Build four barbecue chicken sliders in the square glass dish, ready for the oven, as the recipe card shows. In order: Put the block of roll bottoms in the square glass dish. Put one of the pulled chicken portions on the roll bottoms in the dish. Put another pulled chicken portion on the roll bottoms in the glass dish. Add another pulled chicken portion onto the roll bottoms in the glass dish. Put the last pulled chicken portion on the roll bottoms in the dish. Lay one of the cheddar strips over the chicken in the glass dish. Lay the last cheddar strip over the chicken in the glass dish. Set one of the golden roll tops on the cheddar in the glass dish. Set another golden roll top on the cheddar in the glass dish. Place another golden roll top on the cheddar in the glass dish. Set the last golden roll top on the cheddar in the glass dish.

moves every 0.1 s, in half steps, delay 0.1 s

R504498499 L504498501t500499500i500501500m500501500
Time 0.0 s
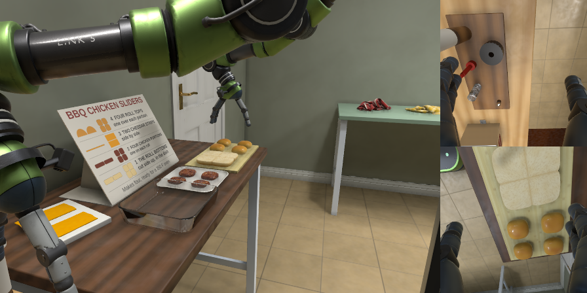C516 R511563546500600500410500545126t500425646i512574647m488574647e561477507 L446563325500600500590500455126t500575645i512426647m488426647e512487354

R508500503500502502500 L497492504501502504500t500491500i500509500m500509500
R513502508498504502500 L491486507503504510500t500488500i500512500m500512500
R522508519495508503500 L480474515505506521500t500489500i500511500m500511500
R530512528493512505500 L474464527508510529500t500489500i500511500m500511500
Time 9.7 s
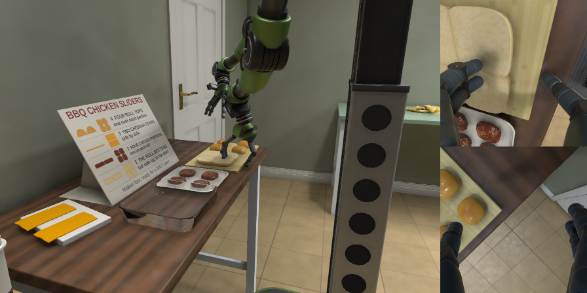C516 R495570626472593477448506585126t500425646i512574647m488574647e540476589 L516598535474596509590528468073t500544645i512454646m488454646e530500460

L509504493503500506500
L511502493501500506500t500490499i500511499m500511499
L511500493501500506500t500494499
L511500493503500508500t500492499i500511499m500510499
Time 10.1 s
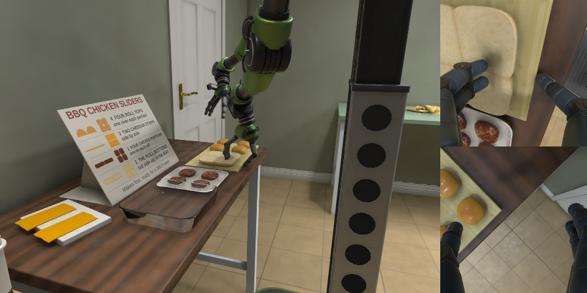C516 R495570626472593477448506585126t500425646i512574647m488574647e540476589 L518598535470595510589531468055t500535645i512462646m488462646e532501458

L511500493503500508500t500494500m500508500
L511500493503500508500t500492499i500509499m500509499
L509500493503500508500t500495500i500506500m500506500
L509500493505500509500t500493499i500508499m500508499
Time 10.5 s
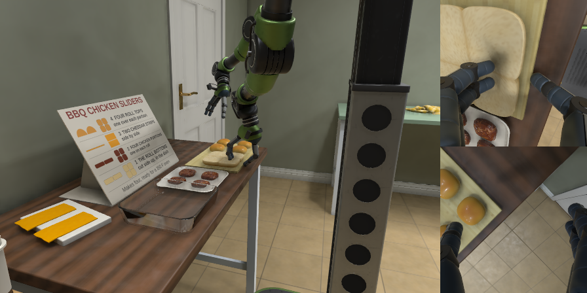C516 R495570626472593477448506585126t500425646i512574647m488574647e540476589 L519598534466593512588536469042t500529644i512470646m488470646e533502456

L509500493505500509500t500496500i500505500m500505500
L511500493505500511500t500493499i500507499m500507499
L511500493504500513500t500498500i500504500m500503500
L511500493504500513500t500498500i500504500m500504500
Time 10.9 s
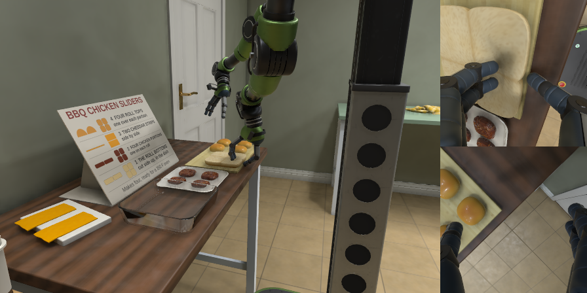C516 R495570626472593477448506585126t500425646i512574647m488574647e540476589 L520598534461591514586542470033t500524644i512474646m488474646e534503453

L511500495504500513500t500499500
L511500495506500515500t500498500i500504500m500504500
L511500495506500517500t500497499i500505499m500505499
L511502493507500519500t500503501i500499500m500499500
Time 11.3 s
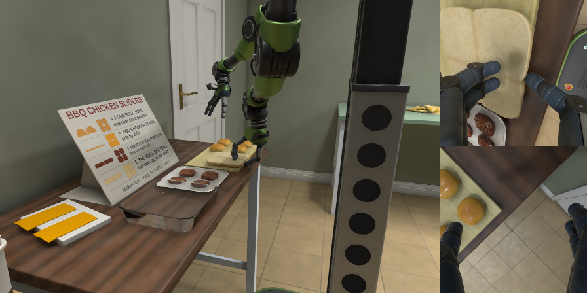C516 R495570626472593477448506585126t500425646i512574647m488574647e540476589 L522598533454587516582549471029t500522644i512476646m488476646e536503451

L511502493507500519500t500499501i500502500m500502500
L511502493509500521500t500494499i500505499m500505499
L511500493509500521500t500491498i500508499m500508499
L511498493506500517500i500508498m500508498
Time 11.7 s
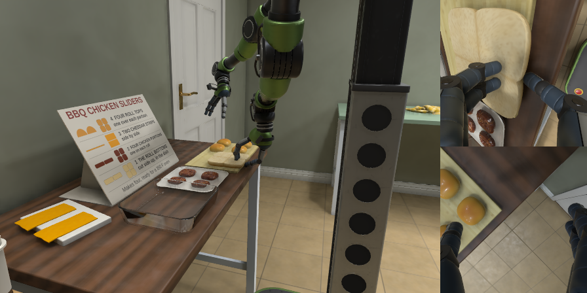C516 R495570626472593477448506585126t500425646i512574647m488574647e540476589 L523599533444581520576559473024t500519644i512478646m488478646e538504449

L509496495505500511500t500494499i500507499m500507499
L509496495t500495499i500506499m500506499
L507496495t500495499i500505499m500505499
L506494497500500502500t500495499i500505499m500505499
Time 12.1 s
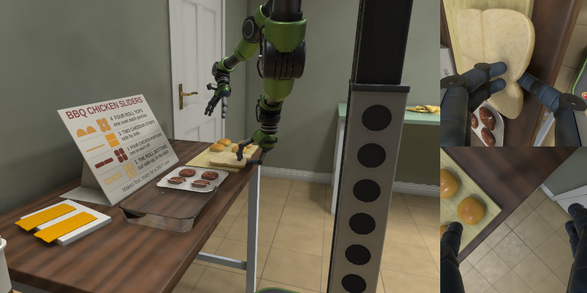C516 R495570626472593477448506585126t500425646i512574647m488574647e540476589 L524598532439576522572564475012t500513643i512484645m488484645e539504448

L505494497i500505499m500505499
L505494497502500502500t500496499i500505499m500505499
Lt500496499i500505499m500505499
Lt500496499i500505499m500505499
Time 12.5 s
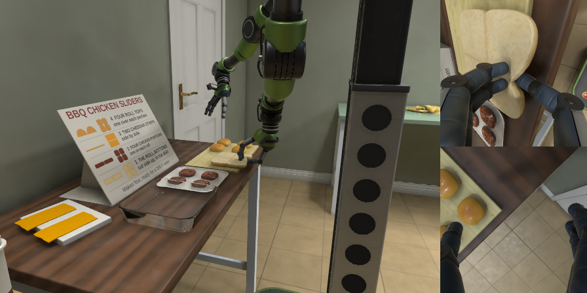C516 R495570626472593477448506585126t500425646i512574647m488574647e540476589 L525597532439576522572565475008t500511643i512486645m488486645e540504448

Lt500496499i500505499m500505499
Lt500495499
Li500505498m500505498
L500492498i500506498m500506498
L500478498t500495498
L498460500498502500500
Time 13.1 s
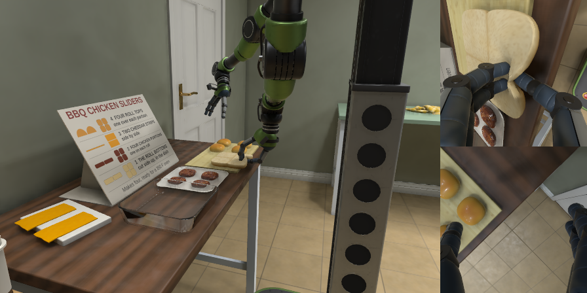C516 R495570626472593477448506585126t500425646i512574647m488574647e540476589 L525597532438576522571565475005t500510643i512488645m488488645e540505447

L496444499
L492430501t500495498
L486416502
L475402509
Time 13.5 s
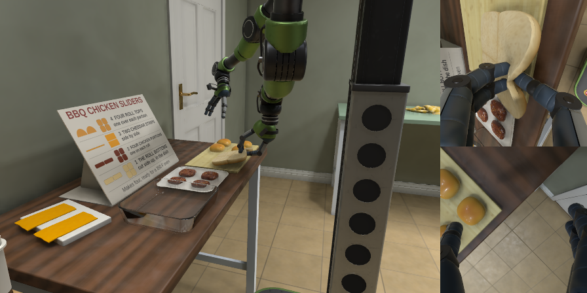C516 R495570626472593477448506585126t500425646i512574647m488574647e540476589 L524588532439576522571565474004t500510643i512488645m488488645e539505444

L460392513
L451384517
L447378517
L452380497500504502500
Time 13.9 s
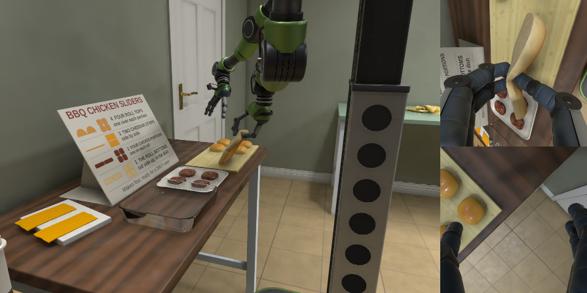C516 R495570626472593477448506585126t500425646i512574647m488574647e540476589 L518571535439576522572565474004t500509643i512488645m488488645e538506441

L465390461499514504500t500496499
L479416418497526506500
L486446383497538506500
L489470363495544505500i500505499
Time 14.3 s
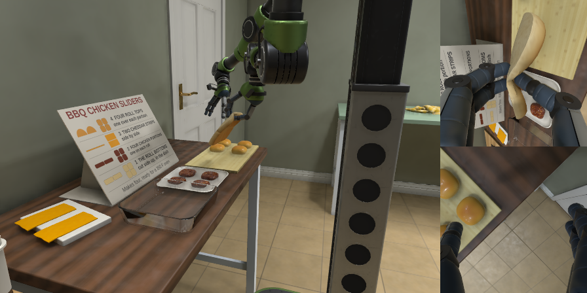C516 R495570626472593477448506585126t500425646i512574647m488574647e540476589 L512554529441576527568565467004t500509643i512488645m488488645e537507435

L486484357495548505500
L485490359494548503500i500504499m500504499
L481492364494548501500t500497499
L477494372492548499500
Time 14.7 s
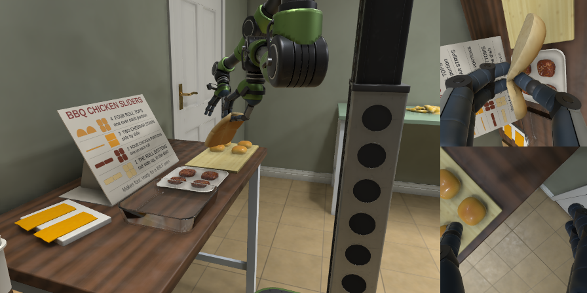C516 R495570626472593477448506585126t500425646i512574647m488574647e540476589 L510551507449576540556565449004t500509643i512488646m488488646e539506411

L475494375492548499500t500498500i500503499m500504499
L472496381492548499500m500503499
L470496385490548497500t500499500
L467498390488548496500i500502499m500502499
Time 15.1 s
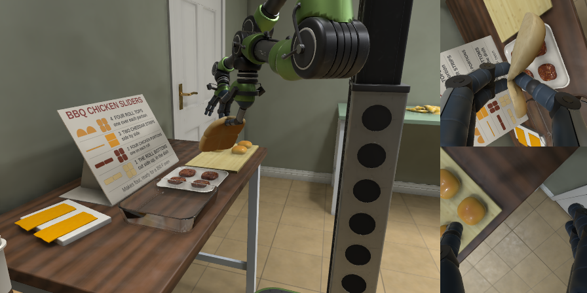C516 R495570626472593477448506585126t500425646i512574647m488574647e540475589 L505551487462578549540562433005t500510644i512488646m488489646e548501392

L466500396486548496500t500500501i500501500m500501500
L463502402484548496500
L461502406484548496500t500501500
L456504409482546496500
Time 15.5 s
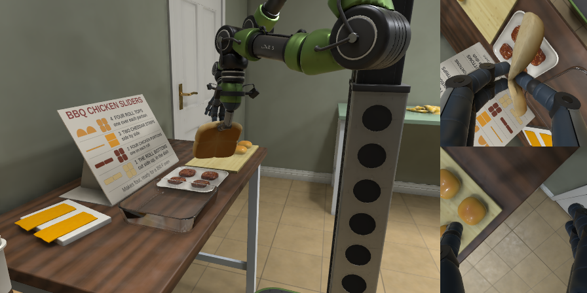C516 R495570626472593477448506585126t500425646i512574647m488574647e540475589 L500551471478583552522556420006t500511645i512488646m488488646e565497391

L454504413480546495500m500501500
L453506417478544495500t500499500i500501500
L450506420476544497500
L448508424476544497500
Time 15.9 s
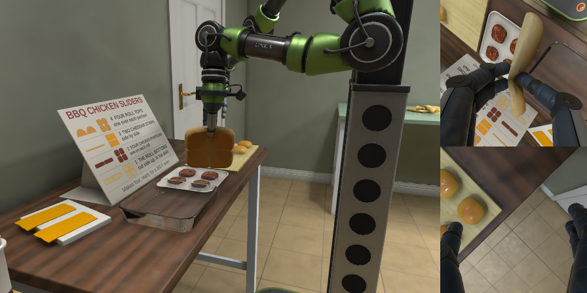C516 R495570626472593477448506585126t500425646i512574647m488574647e540475589 L493552457494588547502547412007t500512645i512488647m488488647e573498404

L447508428474544498500
L447508434474542498500
L447508442474540500500t500500501
L454508451478534501500
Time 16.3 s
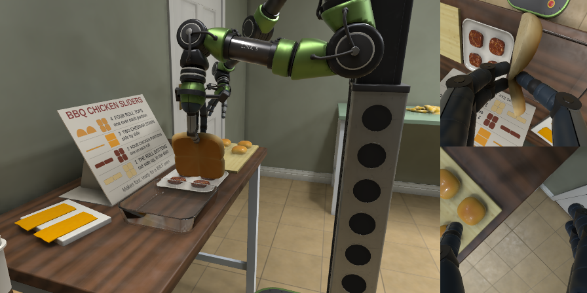C516 R495570626472593477448506585126t500425646i512574647m488574647e540476589 L485553446505594535481535408007t500512645i512488647m488488647e568502414

L465506463482526501500
L477504475488516502500
Lt500498499
hold
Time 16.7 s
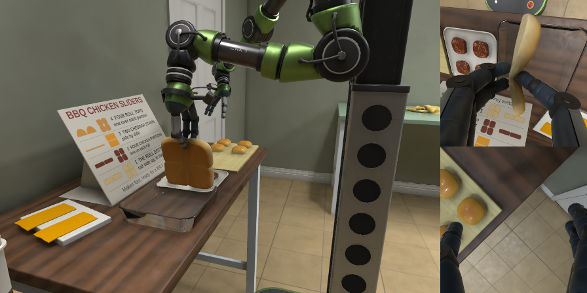C516 R495570626472593477448506585126t500425646i512574647m488574647e540476589 L479554440509596525467526409008t500513646i512488647m488488647e563504417

hold
hold
hold
hold
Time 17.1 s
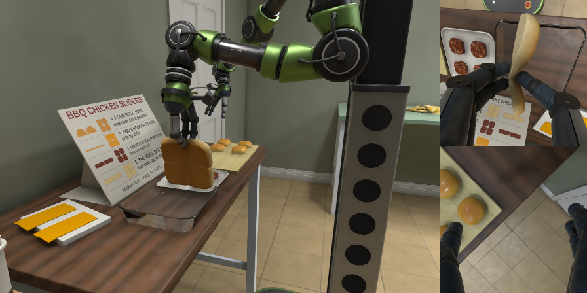C516 R495570626472593477448506585126t500425646i512574647m488574647e540476589 L479554440509597524467525409007t500512646i512488647m488488647e562504417

L494504499506500499500
L486510502513500496500
L471518506521500491500
L460524509530502488500
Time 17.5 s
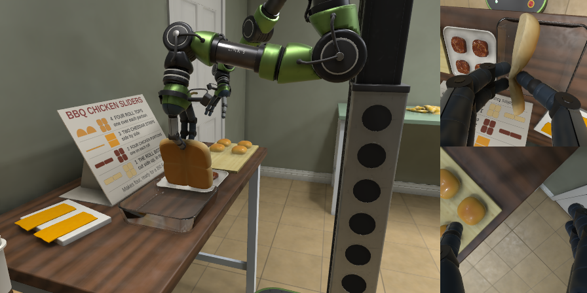C516 R495570626472593477448506585126t500425646i512574647m488574647e540476589 L478555440510596528467529410007t500512646i512488647m488488647e562504418

L454536510536500487500
L454546510540500485500
L464560509540500487500
L477568507536500489500
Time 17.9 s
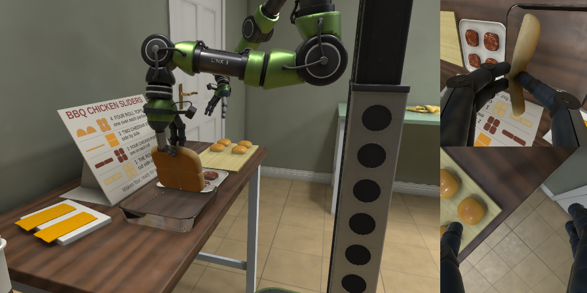C516 R495570626472593477448506585126t500425646i512574647m488574647e540476589 L471561443518587546470549418007t500512646i512488647m488488647e554506422

L490574501529500492500
L495572491521498495500
L493562477510500497500
L489552464500500500500
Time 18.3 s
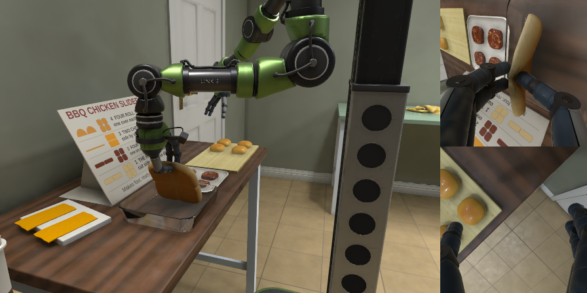C516 R495570626472593477448506585126t500425646i512574647m488574647e540476589 L469573443522578559473563427007t500512646i512488647m488488647e547507424

L484544455489500505500
L484544453481500507500
L486544458472500510500
L489546462466500513500
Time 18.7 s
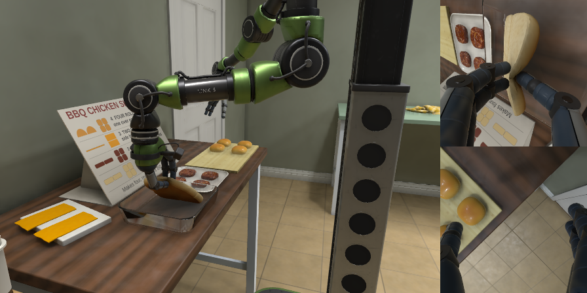C516 R495570626472593477448506585126t500425646i512574647m488574647e540476589 L466581437520581555472559424007t500512646i512488647m488488647e544507425

L490546468462500515500
L494546473460498515500
L495544479462500515500
L496540485466500513500
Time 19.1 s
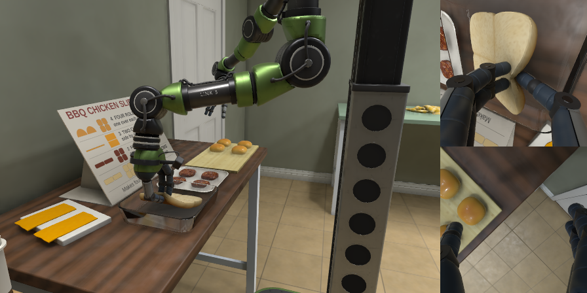C516 R495570626472593477448506585126t500425646i512574647m488574647e540476589 L464588431514592537468539414007t500512646i512488647m488488647e545507424

L497534490474500513500
L497524492481500509500
Lt500504500i500496500m500496500
L501502496t500513500i500488500m500488500
